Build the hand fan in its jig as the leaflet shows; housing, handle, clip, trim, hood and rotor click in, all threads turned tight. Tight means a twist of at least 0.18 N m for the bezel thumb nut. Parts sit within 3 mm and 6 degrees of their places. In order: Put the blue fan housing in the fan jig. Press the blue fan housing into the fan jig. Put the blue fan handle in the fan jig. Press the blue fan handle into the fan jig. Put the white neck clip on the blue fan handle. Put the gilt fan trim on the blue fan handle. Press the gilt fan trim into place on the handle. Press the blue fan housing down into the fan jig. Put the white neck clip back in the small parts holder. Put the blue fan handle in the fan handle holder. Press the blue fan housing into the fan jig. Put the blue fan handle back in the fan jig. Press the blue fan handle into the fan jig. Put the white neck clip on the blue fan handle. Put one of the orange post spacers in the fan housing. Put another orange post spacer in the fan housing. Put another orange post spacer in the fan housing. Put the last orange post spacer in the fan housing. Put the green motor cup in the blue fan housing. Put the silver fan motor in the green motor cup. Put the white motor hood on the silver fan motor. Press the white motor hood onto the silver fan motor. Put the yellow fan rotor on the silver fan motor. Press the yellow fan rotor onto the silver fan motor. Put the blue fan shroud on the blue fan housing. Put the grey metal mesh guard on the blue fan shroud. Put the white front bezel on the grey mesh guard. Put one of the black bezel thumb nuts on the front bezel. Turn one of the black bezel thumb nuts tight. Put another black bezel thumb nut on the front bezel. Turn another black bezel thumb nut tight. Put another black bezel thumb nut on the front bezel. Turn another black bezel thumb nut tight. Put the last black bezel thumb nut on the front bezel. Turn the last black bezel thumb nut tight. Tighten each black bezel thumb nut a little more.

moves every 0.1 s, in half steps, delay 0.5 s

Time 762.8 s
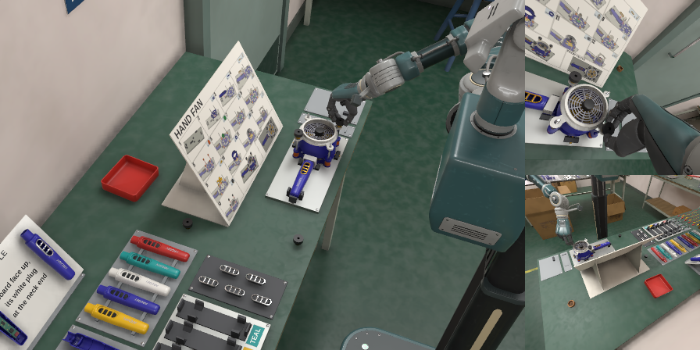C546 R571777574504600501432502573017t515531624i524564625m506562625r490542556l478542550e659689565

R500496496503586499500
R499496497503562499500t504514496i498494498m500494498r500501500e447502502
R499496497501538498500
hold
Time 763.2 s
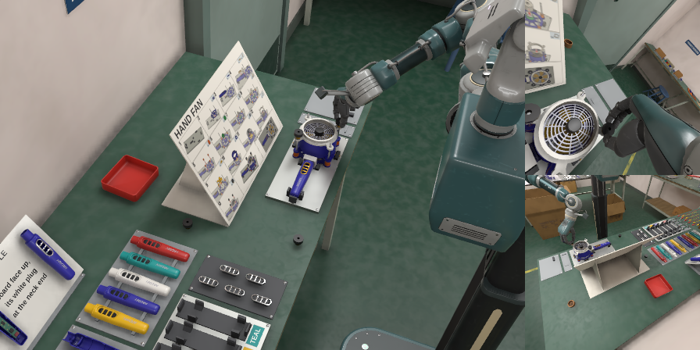C546 R571778574503600501504499600017t514530624i524563625m506561625r490542556l478542550e639694572

hold
hold
Rt502507498i500497499m500497498
Rt499500500i500499500m499500500
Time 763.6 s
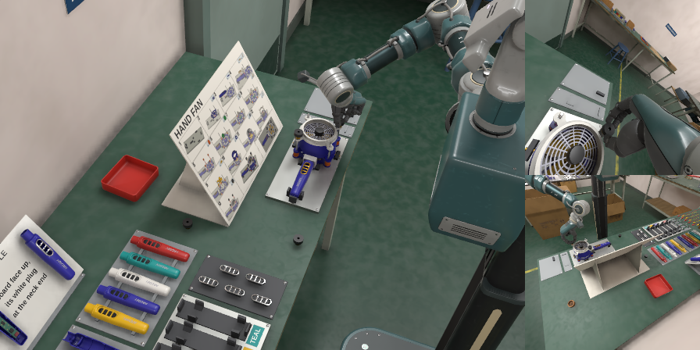C546 R571778574503600502560497580017t514530624i524563625m506561625r490542556l478542550e624695573

Rt500499500i500501500m500501500
Rt500499500i500502500m500502500
Rt501498500i500502500m501502500
Rt501497500i500503500m500503500
Ri500501500
Rt500499500m500502500r500500501l500500501
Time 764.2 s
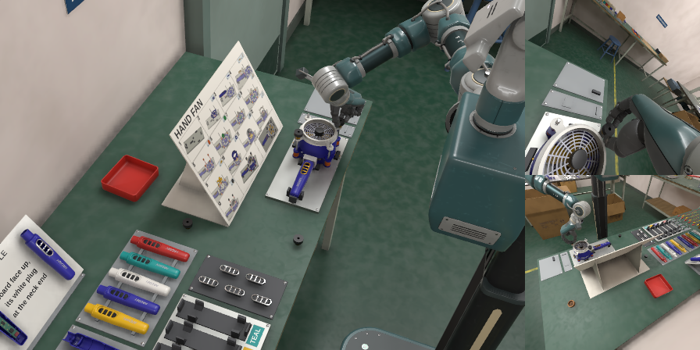C546 R571778574504600501566496575019t513529624i524564625m506562625r490543556l478542550e623695573

Rt501500500i500501500m500503500r500499502l500498504
Rt501500500r500498506l501497504
R502498496500492500500r500499504l500499503
R502496496500478500500l500500502
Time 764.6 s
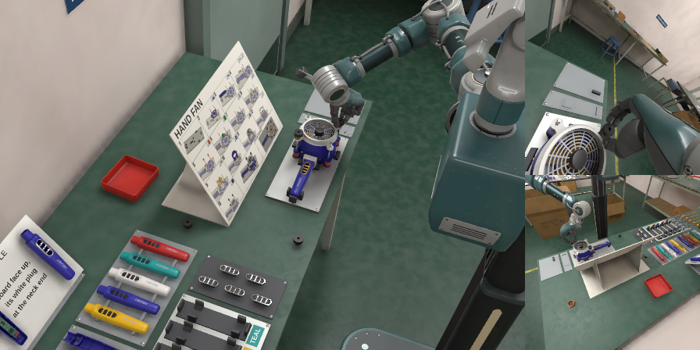C546 R571777574504600501566496575025t514526624i524567625m506565626r490543556l478542550e623695573

R503496497498456499500r500500502l500500502
R503496499498432499500
R503498499496412498500r500500502l501500502
R503498497496400498500r500500502
R502498496496394500500r500500502l500500502
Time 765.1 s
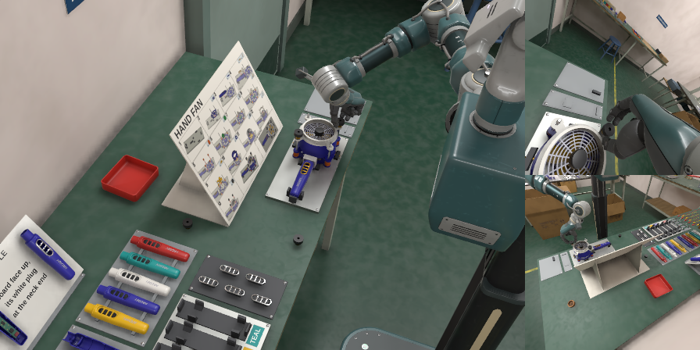C546 R570777574504600501565497576028t515526624i524568625m506569626r490541561l478539554e623695573

R502498496496392500500r500500502l500500502
R501498498496392500500
R501500498496390500500r500499501e592482461
R500498500496400500500l501499501
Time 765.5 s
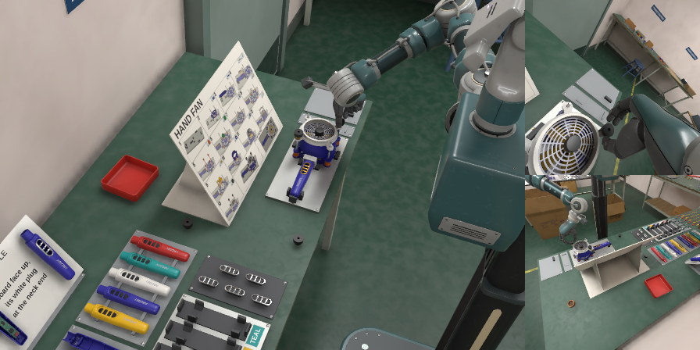C546 R571777574504600501525498597028t515526624i524568625m506569626r490541563l478540557e633694573

R500498500497416501500
R500498500497430501500
R500498500497436501500
R500498500497444501500
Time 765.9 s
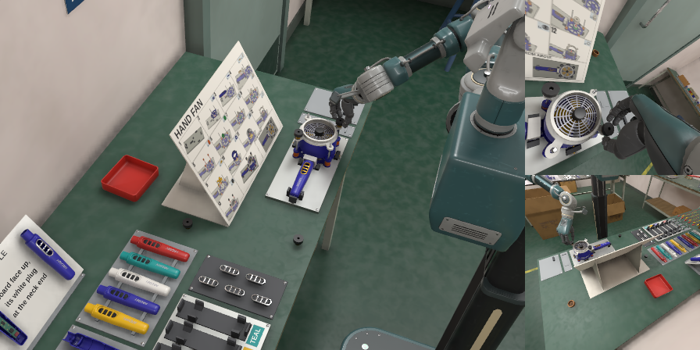C546 R571777574505600501452502587028t515526624i524568625m506569626r490541565l478540559e653690568

R500498500497452501500
R500500500498454499500
R499500497498454499500
R499500497498450499500
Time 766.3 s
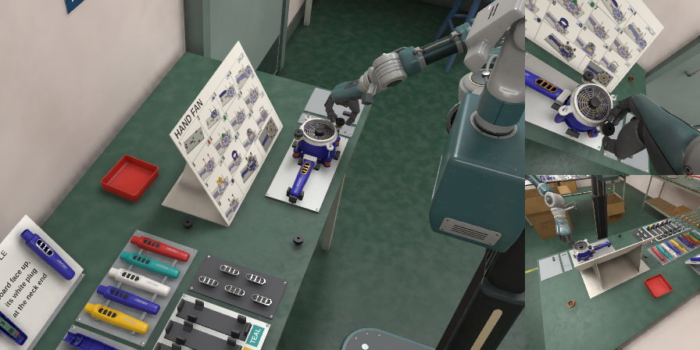C546 R571777574505600501409504542028t515526624i524568625m506569626r490540566l479539560e663687563

R500498496498444499500
R498498495497438501500
R498498495497434501500
R500498496497424501500e454514522
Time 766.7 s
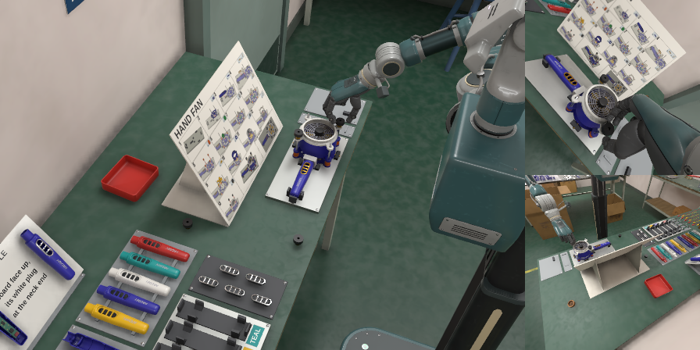C546 R571777575504600501400504507028t515526624i524568625m506569626r490540566l479539560e662685563

R500498496496418498500
R499500497498432499500
R499504497498454499500
R501502498500476500500
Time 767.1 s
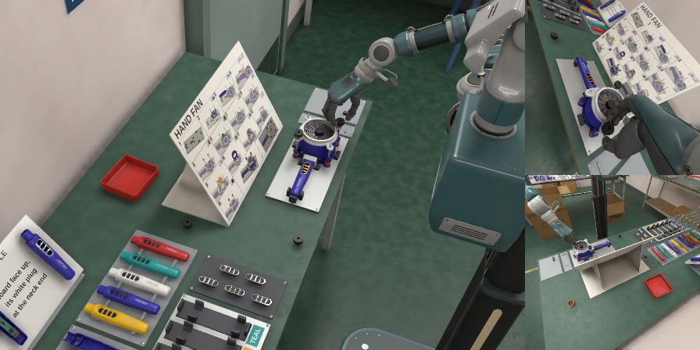C546 R571777575504600501405505469028t515526624i524568625m506569626r490540566l479539560e659687565

hold
hold
hold
Rt500502500i500498500m500496499
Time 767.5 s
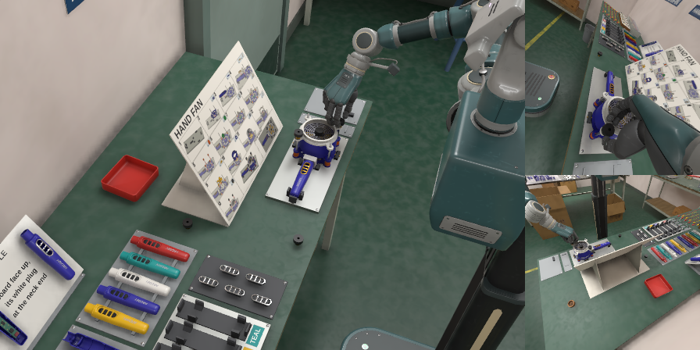C546 R570777574504600501433503426028t515526624i524568625m506569626r490540566l479539560e649690569

Rt500504500i500496500m500494499
Ri500496500m500495500
Rt500503500i500496500m500496500
Rt500499500i500501500m500495500
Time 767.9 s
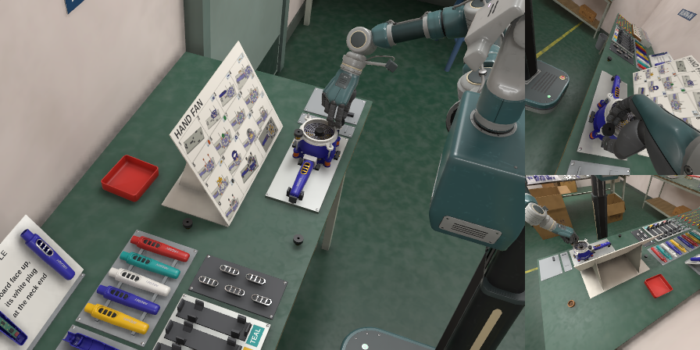C546 R570777574504600501442503419028t515526624i524568625m506569626r490540566l479539560e647691570

Rt500502500i500499500m500499500
Rt501508498i499496499m500498498r500500498l500501498
Rt501511498i499495499m500497498r500500497l500500497
R502498496500502500500t501508498i500496499r500500497l501500497
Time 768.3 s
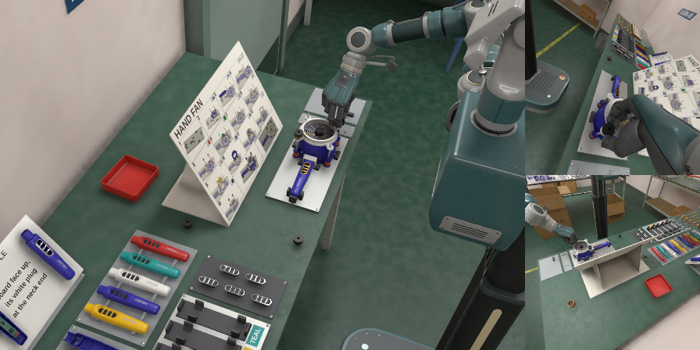C546 R570777574504600501441503419020t515529624i524565625m506563625r490540566l479539560e647691570

R502498496500514500500t501508498i500496499r500500497l501500497
R502498496502532501500m500496499r500500497
R503498497502558501500t501510498i499494499m500495499r500500497l500500498
R503498497504576502500m500494498r500500497l500500498
R502498496504576502500t503511497l500500498
R502500496504570502500t504512496i499494498m499493497r500501497l500501498
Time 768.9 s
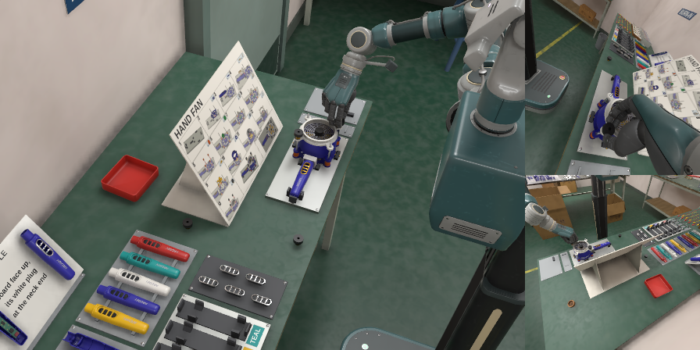C546 R570777575504600501441503419019t515530624i524564625m506563625r490540563l479539557e647691570

R503500499502566501500t504513496i499493498m499492497l500501498
R503498497502560501500t504513496
R502498496503554499500r499501499l500501499
R502498496503548499500m500493497e513496495
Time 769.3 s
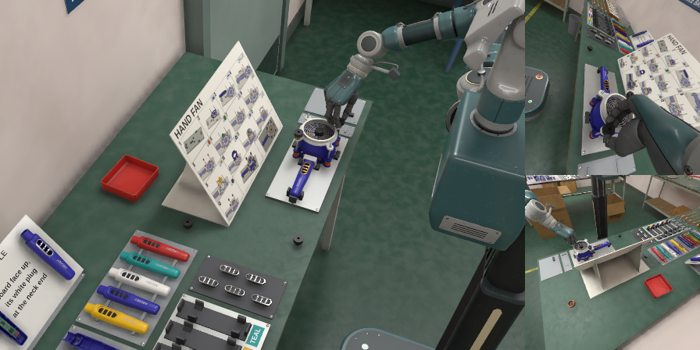C546 R571777575504600501416504446018t513530624i524564626m507563625r491540560l479539554e654688567

R502498496504546502500
R502498496504548502500t504513496r500502499l500501499
R502500494503554499500
R500500496503560499500
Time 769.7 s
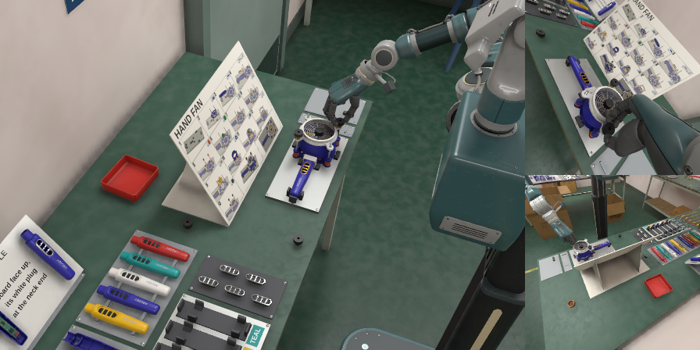C546 R571777575504600501401504490017t514531624i524564626m506562625r491541557l479540552e660684565

R500498496504560502500
R502498496504552502500
R502498496502540501500t506513497
R501498498500522500500
